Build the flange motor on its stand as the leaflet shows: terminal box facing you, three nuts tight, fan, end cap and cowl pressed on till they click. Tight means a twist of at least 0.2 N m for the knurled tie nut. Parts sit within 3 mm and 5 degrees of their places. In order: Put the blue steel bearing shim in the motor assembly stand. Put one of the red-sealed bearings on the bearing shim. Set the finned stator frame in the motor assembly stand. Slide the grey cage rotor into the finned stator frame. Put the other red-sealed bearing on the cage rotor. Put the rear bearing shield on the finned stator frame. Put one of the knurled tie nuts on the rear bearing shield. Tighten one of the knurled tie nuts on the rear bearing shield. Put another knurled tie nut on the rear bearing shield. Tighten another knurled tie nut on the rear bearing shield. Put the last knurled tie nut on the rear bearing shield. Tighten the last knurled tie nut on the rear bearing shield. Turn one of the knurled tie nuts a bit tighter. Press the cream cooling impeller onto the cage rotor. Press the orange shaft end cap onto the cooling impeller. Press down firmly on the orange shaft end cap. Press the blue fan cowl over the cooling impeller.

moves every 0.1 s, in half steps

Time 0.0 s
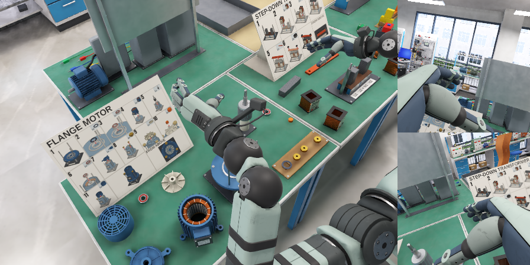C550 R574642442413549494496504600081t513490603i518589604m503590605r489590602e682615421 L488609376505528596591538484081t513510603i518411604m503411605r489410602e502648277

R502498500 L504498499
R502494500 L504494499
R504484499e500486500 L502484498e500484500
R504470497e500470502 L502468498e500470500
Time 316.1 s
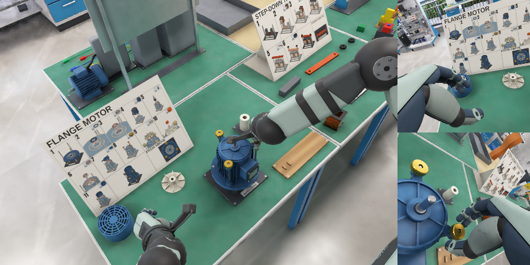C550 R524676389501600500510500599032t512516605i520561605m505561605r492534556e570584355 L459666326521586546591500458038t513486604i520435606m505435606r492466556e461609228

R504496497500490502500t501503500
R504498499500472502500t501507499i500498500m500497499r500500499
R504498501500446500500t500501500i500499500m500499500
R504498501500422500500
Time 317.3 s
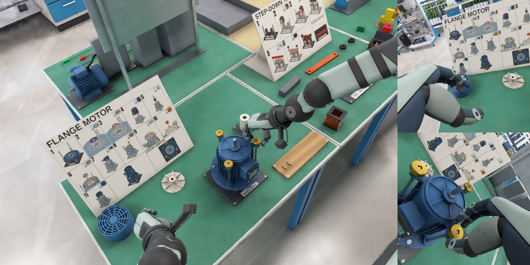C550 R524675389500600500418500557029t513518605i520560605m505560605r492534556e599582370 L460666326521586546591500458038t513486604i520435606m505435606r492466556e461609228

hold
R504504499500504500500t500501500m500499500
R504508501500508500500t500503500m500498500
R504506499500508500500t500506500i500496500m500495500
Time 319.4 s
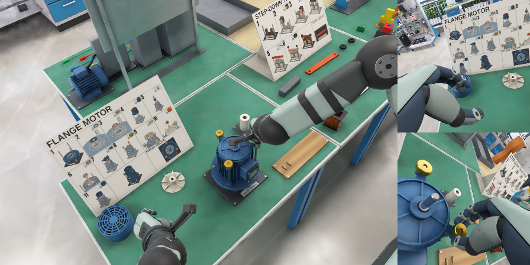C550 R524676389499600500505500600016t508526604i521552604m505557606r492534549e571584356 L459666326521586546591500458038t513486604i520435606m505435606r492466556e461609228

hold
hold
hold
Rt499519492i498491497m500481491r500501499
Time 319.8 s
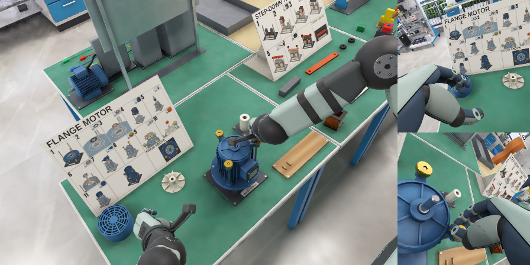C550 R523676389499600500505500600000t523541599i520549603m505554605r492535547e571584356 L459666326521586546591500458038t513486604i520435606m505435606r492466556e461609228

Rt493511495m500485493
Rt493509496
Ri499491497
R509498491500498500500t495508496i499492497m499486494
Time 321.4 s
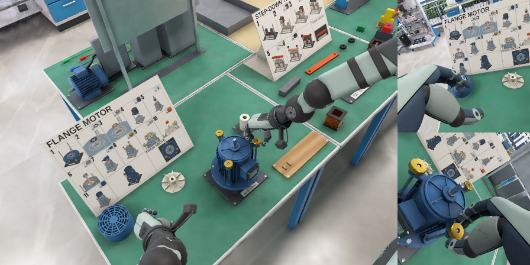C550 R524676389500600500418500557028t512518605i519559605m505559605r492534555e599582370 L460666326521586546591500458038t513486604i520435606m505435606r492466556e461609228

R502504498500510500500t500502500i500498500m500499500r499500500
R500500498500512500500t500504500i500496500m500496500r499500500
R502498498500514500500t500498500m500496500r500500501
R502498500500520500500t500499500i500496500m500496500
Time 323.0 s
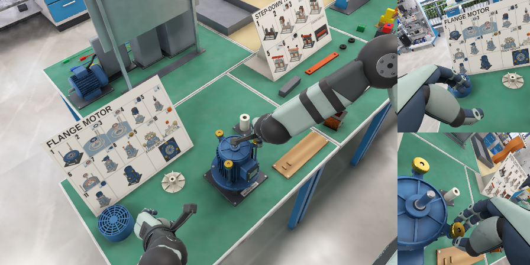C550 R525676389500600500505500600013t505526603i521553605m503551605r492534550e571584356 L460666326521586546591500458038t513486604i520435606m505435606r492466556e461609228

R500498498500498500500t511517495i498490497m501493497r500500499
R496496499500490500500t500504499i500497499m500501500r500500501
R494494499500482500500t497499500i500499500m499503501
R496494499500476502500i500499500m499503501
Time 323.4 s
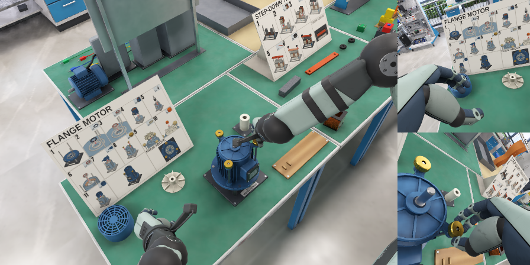C550 R525676389501600500500500600015t506525604i521555605m503551604r492534550e572583356 L460666326521586546591500458038t513486604i520435606m505435606r492466556e461609228

R498494498500478502500t499499500i500499500m500503501
Ri500500499
Rt500497499i500503499m500504499
Rt503493500i499507500m501507500r500500502
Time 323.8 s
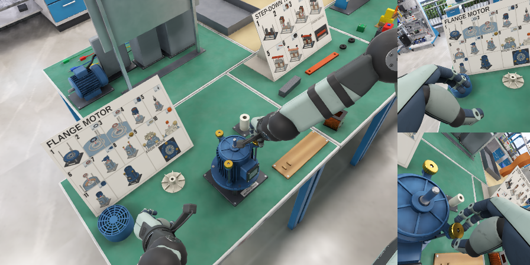C550 R525676389500600500490500599019t505523603i521556605m503555605r492534550e574582357 L460666325521586546591500458038t513486604i520435606m505435606r492466556e461609228

Rt506493501m501508500r500500504
Rt506498501i499502500m502503500
R504492499t504498501i499501500m502502500r500500503 L504504512498504502500
R504484501t502499500r500500502 L502512526495508505500
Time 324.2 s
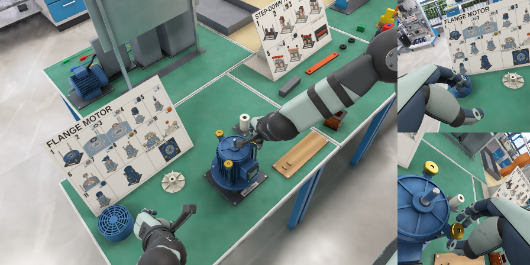C550 R524675389500600500490500599030t511518604i520561605m505561605r492534554e575581357 L459666326521587545590500457038t513486604i520435606m505435606r492466556e461609229

R507472507498498502500t502499500 L498522545491512507500
R514464514499496506500t501501500i500499500m500499500r500500501 L497532563488518512500
R528460528498494514500t501505500i500498500 L496546587482524517500
R543462544495494521500t500501500i500499500m500500501e597488543 L494556604478528519500
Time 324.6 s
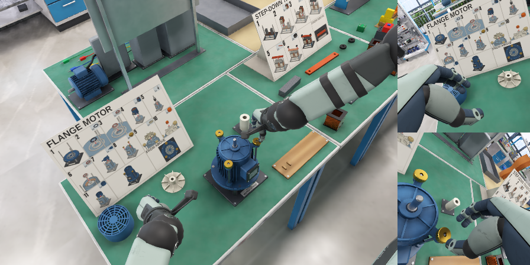C550 R527668392495600500487500599030t512518604i520561605m505561605r492534555e583577359 L458674339519592534584503446038t513486604i520435606m505435606r492466556e460606245

R560470566494490529500m500500501 L496564616476532519500
R574484582495486533500t500498500 L494570618477534521500
R579506588494486531500 L494572614479532521500
R579528590497486523500 L495568606480530519500
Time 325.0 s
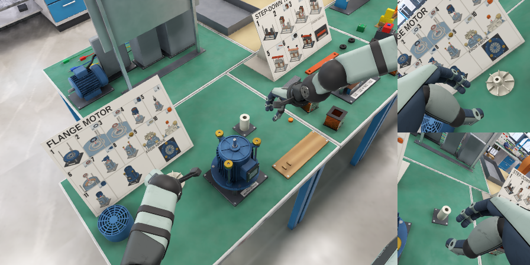C550 R539665408474596493478501598030t512518604i520560605m505561606r492534555e613581371 L456689363511598514569503427038t513486604i520435606m505435606r492466556e465610275

R575548586499484510500 L493560590482526517500
R568564581504484497500 L492550572486522514500
R561576574508486485500 L495536549490516512500
R556586567511488476500 L496522531495510507500
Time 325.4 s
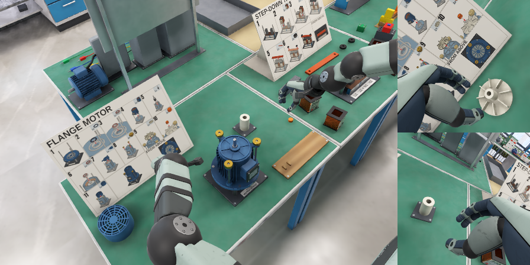C550 R554678426474596492468499595030t512518604i520560605m505561606r492534555e626594378 L454700379502600501555500417038t513486604i520435606m505435606r492466556e477619295

R551588563510488472500 L496508515499504504500
R549586562510488474500 L498502500
R542572553509490479500e465548523
R536558541507492481500e470544518 L499498496500500500500
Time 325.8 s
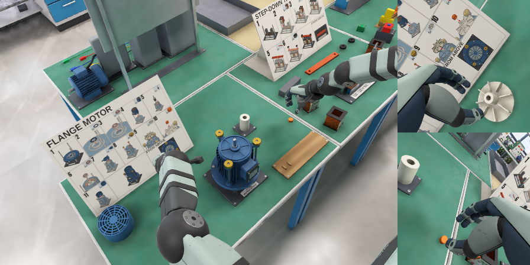C550 R564697440493600497460500592030t512518604i520560605m505561606r492534555e619603383 L454701381500600500554500416038t513486604i520435606m505435606r492466556e479621298

R524540529506494487500
R517526518505496491500
R507512507
R502502500
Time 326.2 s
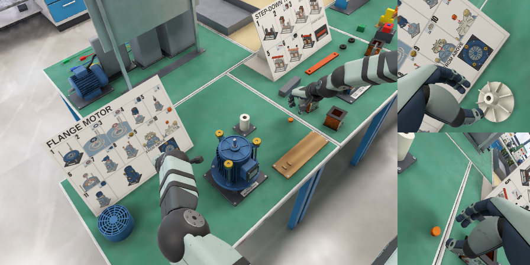C550 R569703445500600500457500590030t512518604i520560605m505561606r492534555e616607384 L454701382500600500553500415038t513486604i520435606m505435606r492466556e479622298

hold
L501498496
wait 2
R499498496 L499498496
R497496494 L497498494
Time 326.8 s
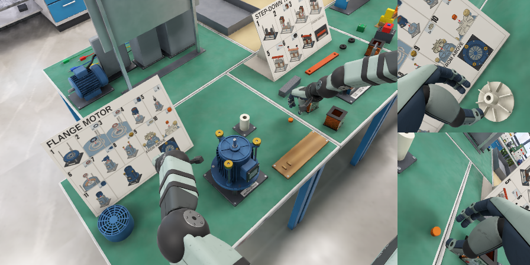C550 R569704445500600500457500590030t512518604i520560605m505561606r492534555e616608384 L454701381500600500553500415038t513486604i520435606m505435606r492466556e479621298

hold
hold
hold
L502510500
L501522504
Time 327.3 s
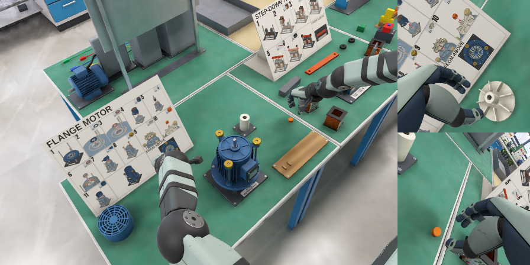C550 R568703445500600500457500590030t512518604i520560605m505561606r492534555e616607384 L453702381500600500553500415038t513486604i520435606m505435606r492466556e479622298

L499540506
L499550508
L501552508
L501542504
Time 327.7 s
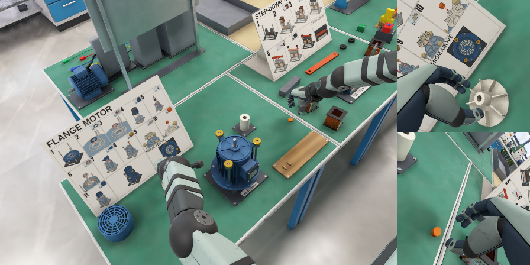C550 R568703445500600500457500590030t512518604i520560605m505561606r492534555e616607384 L453711384500600500553500415038t513486604i520435606m505435606r492466556e483631302

L502528500
L501514496
hold
hold
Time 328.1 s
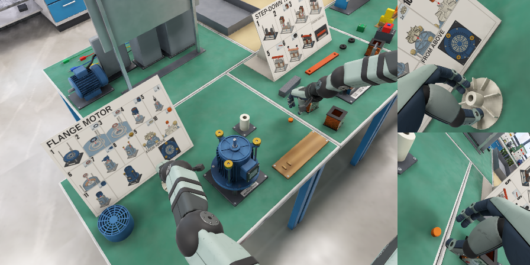C550 R568703445500600500457500590030t512518604i520560605m505561606r492534555e616607384 L453715384500600500553500415038t513486604i520435606m505435606r492466556e485635303

L499498496
hold
hold
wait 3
L503496493
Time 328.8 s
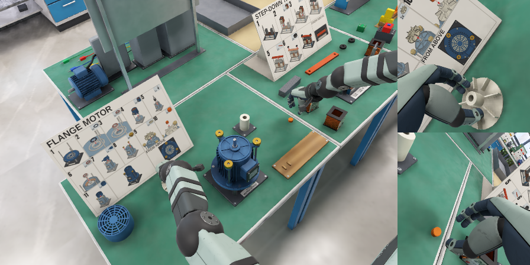C550 R568703445500600500457500590030t512518604i520560605m505561606r492534555e616607384 L453715385500600500553500415038t513486604i520435606m505435606r492466556e485635303

hold
hold
hold
L499500496
L499502496
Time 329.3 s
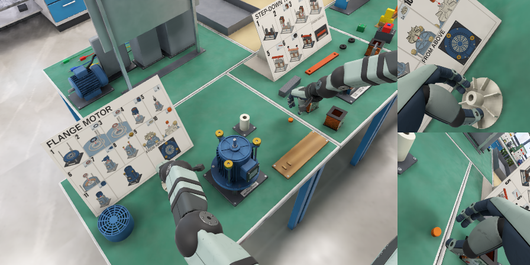C550 R568703445500600500457500590030t512518604i520560605m505561606r492534555e616607384 L453715384500600500553500415038t513486604i520435606m505435606r492466556e485634303

L501504496
L501506496
L501498496m501500500
Lm501499500
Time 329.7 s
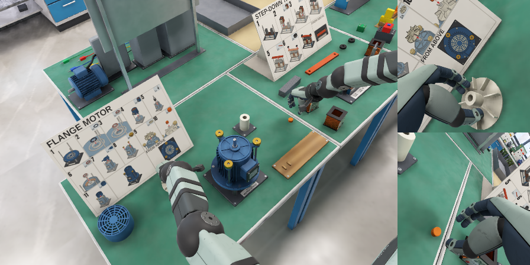C550 R568703444500600500457500590030t512518604i520560605m505561606r492534555e616607384 L453716384500600500553500415038t513486604i520435606m505436605r492466556e485635303

hold
hold
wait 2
Lt500499500i500501500
Lt500496500i500505500m500504500
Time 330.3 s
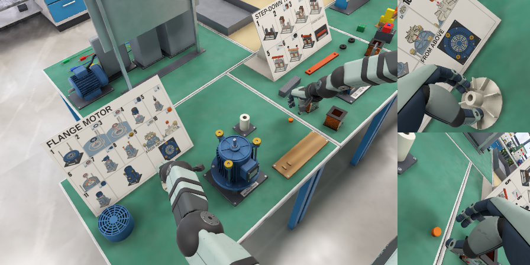C550 R568703445500600500457500590030t512518604i520560605m505561606r492534555e616607384 L453716385500600500553500415038t513486604i520435606m506435605r492466556e485635303

Lt500495500i500506500m500505500
Lt500495500i500506500
Lt500496500i500506500m500505500
Lt500496500i500506500m500505500
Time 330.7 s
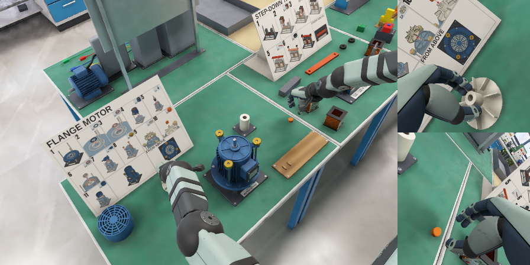C550 R568703445500600500457500590030t512518604i520560605m505561606r492534555e616607384 L453716385500600500553500415025t513480605i520443606m506442605r492466556e485635303

Lt500496500i500506500m500505500
Lt500496500i500506500m500505500
Lt500495500i500507500m500505500
Lt500501500i500502499m500505500
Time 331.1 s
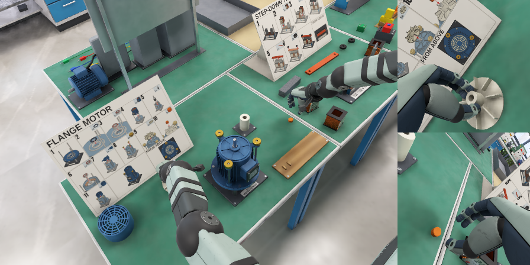C550 R568703445500600500457500590030t512518604i520560605m505561606r492534555e616607384 L453716385500600500553500415017t513478605i521448607m506448605r492466556e485635303

Lm500505500
L501500494m500505500
Lm500505500
Lt501489498i499504499m499502499r500500499
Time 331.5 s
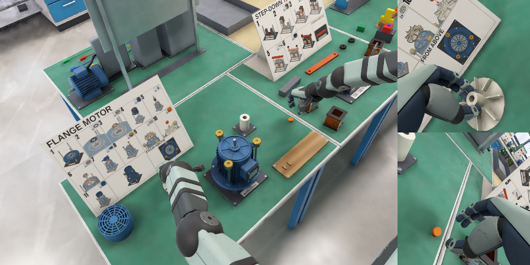C550 R568703445500600500457500590030t512518604i520560605m505561606r492534555e616607384 L453716384500600500553500415017t513480605i520448605m506452606r492466555e485635303

Lt502478493i498509497m499506496r500500498
Lt502472490i498512496m499509494r500500497
Lt502476491i498513495
Li498514495r500500498
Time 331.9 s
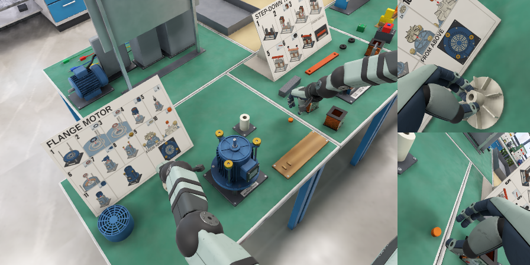C550 R568703445500600500457500590030t512518604i520560605m505561606r492534555e616607384 L453716384500600500553500415013t513476604i521448605m505453605r492466553e485635303

Lr500500498
Lr500500498
hold
Lr500500498
L501496496
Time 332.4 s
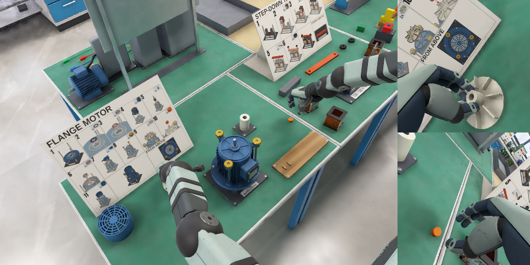C550 R568703445500600500457500590030t512518604i520560605m505561606r492534555e616607384 L453716384500600500553500415012t512476604i521448605m505453605r492466550e485635303

L501492496
L501480496t503478492i496515494r500499498
L504466497
L510444497
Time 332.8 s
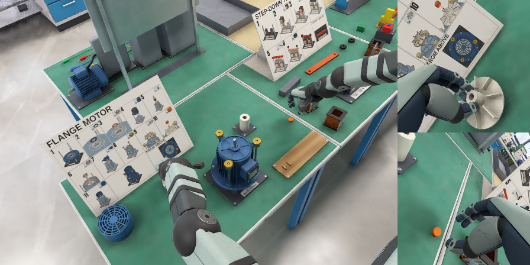C550 R568703445500600500457500590030t512518604i520560605m505561606r492534555e616607384 L454711385500600500553500415012t513475604i520448605m505453604r492465548e484632302

L516426496
L522404497r500499499
L526388498
L532378497
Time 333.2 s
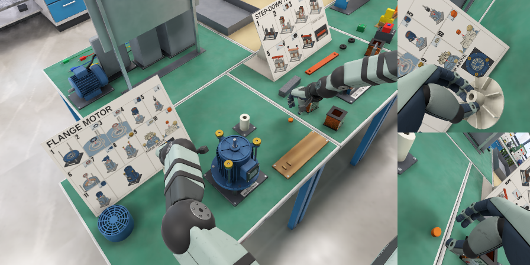C550 R568703445500600500457500590030t512518604i520560605m505561606r492534555e616607384 L458690385499600500554500416012t513475604i520448605m505453604r491465547e482617300

L536374497
L544380498500500498500
L552392499500498498500t503475490i497517493m499510495r500499500e524446497
L568410498
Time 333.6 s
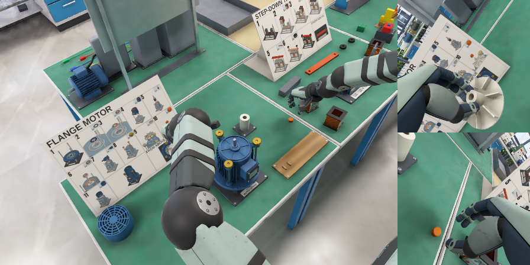C550 R568703445500600500457500590030t512518604i520560605m505561606r492534555e616607384 L467669385500600500554500416012t513475604i520448605m505453604r491464547e485601297

L583430498500498500500t503474490i497518493m500510495
L599452500500498500500
L611470500500496500500t502478492i498516494m501507496
L609486501
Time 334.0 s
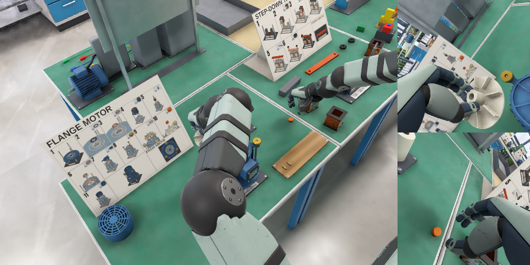C550 R568703445500600500457500590030t512518604i520560605m505561606r492534555e616607384 L490658386500600501556501417012t513475604i519448606m505453605r491464547e494592298

L599496500498498498500t501478492m499508496
L581502499498498498500i498517493
L560506496500498500500t501477491
L536506497
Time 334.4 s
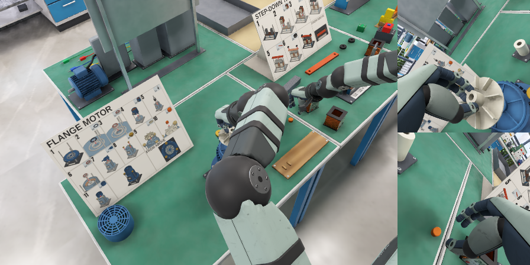C550 R568703445500600500457500590030t512518604i520560605m505561606r492534555e616607384 L505659386500600500557500418012t511475604i521449605m504453605r491464547e502591302

L516506496
L506504497
hold
hold
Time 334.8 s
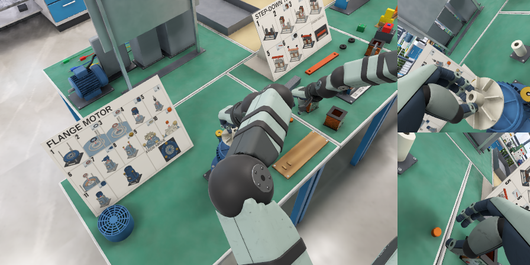C550 R568703445500600500457500590030t512518604i520560605m505561606r492534555e616607384 L507659386500600500557500418011t511475604i521449605m504453605r491464547e503591303

Lt505477492i496517493m500509495
hold
Lt505478492
L497500496t505483494i495514494m500505497
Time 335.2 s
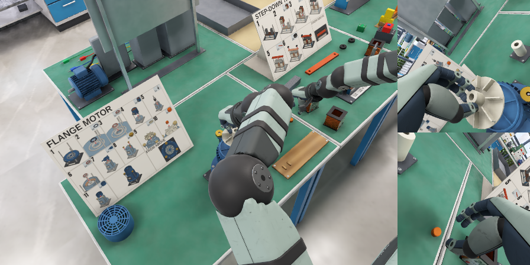C550 R568703445500600500457500590030t512518604i520560605m505561606r492534555e616607384 L507659386500600500557500418011t511475604i523449605m505454604r491464547e503591303

Li495515494
Lm500505498
Lm500504498
hold
